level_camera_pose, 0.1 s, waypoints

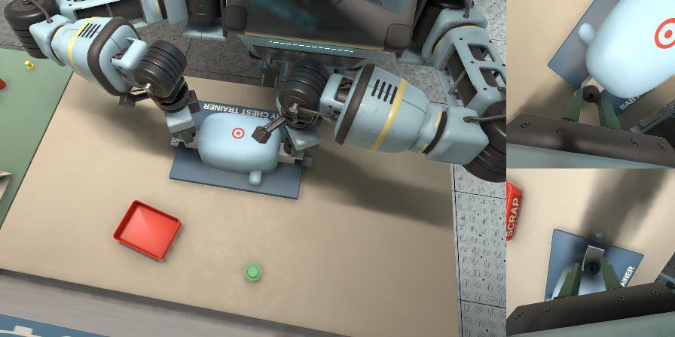R -164 663 367, 0 100 -1, -33 1 94, 35. L 76 666 330, 0 100 0, -33 0 94, 28. Base. Camera 741, -2 92 38, 100 2 0
R459666342500600499467501594035 L519667333500600500467500594028 B500500500

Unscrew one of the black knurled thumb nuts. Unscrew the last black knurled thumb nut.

R459666342499600499512501599035 L519666332501600500513500599033 B499500500
